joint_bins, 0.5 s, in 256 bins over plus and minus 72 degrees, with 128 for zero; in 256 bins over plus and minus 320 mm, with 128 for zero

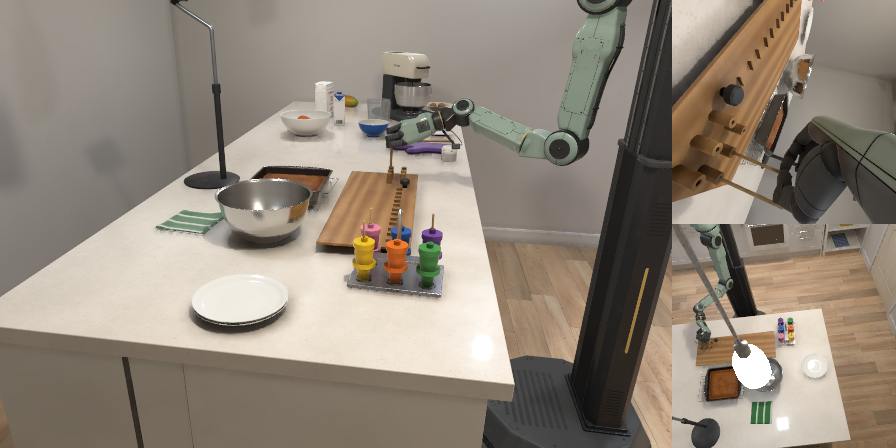R joints 33 -1 106 49 -52 -125, 623 -215 158, 75 -51 -42, 56 83 -1, 0, tips 22 46 129, 25 64 131, 8 52 89, -14 49 79. Torso joints 823. Base. Camera 496 1556 588, 16 -91 -38, -98 -17 0

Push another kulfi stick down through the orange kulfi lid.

128 128 129 127 127 129 1 129 132 125 129 125 125 128 128 126 128 128 127 128 128 128 128
